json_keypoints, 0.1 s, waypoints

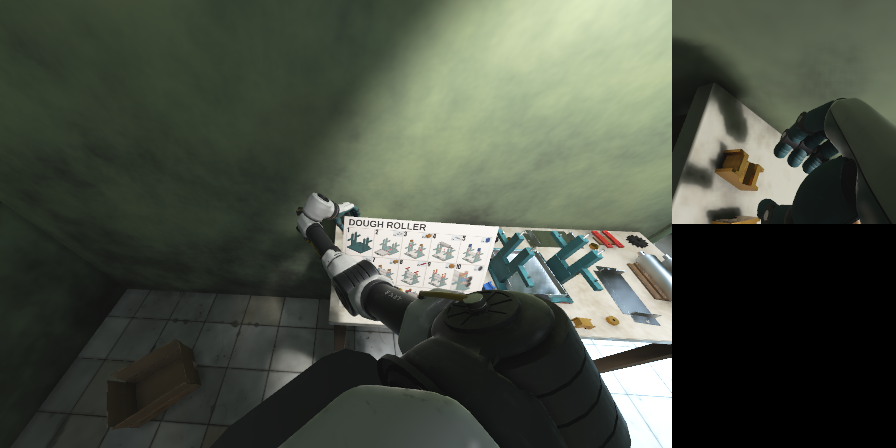R 533 -427 61, -33 -30 -89, 59 -80 5, 38, tips 15 21 124, 21 74 125, 4 74 125, -12 74 121, -27 76 109. Base. Head -34 47. Camera 58 -48 720, 56 -38 -73, -56 -83 0
{"arm": {"points": [572.5, -391.2, 168.3, 515.3, -403.6, 59.6, 549.8, -450.3, 62.3], "thumb": [15.2, 20.6, 124.0], "index": [21.3, 73.7, 125.1], "middle": [4.0, 73.7, 125.2], "ring": [-12.1, 74.3, 121.5], "little": [-27.4, 76.1, 109.4]}, "base": [0.0, 0.0, 0.000], "head": [-0.594, 0.820]}

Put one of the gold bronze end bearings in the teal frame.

{"arm": {"points": [580.2, -391.8, 137.6, 523.0, -403.9, 28.9, 557.8, -450.8, 31.5], "thumb": [15.4, 20.5, 124.0], "index": [21.3, 73.6, 125.3], "middle": [4.0, 73.2, 124.8], "ring": [-12.1, 74.9, 121.5], "little": [-27.4, 75.9, 109.4]}, "base": [0.2, 0.3, 0.001], "head": [-0.592, 0.819]}
